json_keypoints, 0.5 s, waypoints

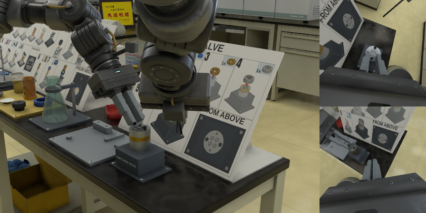R 587 -214 178, 47 53 -71, 76 -65 0, 3. L 593 -33 119, 19 -61 -77, -96 -30 0, 18. Base. Camera 194 -764 423, 51 80 -32, 84 -54 0
{"right": {"points": [531.6, -277.7, 262.2, 578.6, -206.0, 177.5, 596.2, -221.2, 177.6]}, "left": {"points": [570.2, 40.2, 210.9, 574.8, -38.7, 118.7, 610.9, -27.5, 118.6]}, "base": [0.0, 0.0, 0.000]}

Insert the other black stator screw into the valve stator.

{"right": {"points": [537.2, -262.1, 269.3, 579.4, -193.5, 179.8, 595.5, -205.5, 180.4]}, "left": {"points": [476.4, 64.9, 216.9, 503.0, -17.6, 131.4, 538.0, 3.3, 131.9]}, "base": [0.1, 0.0, 0.000]}
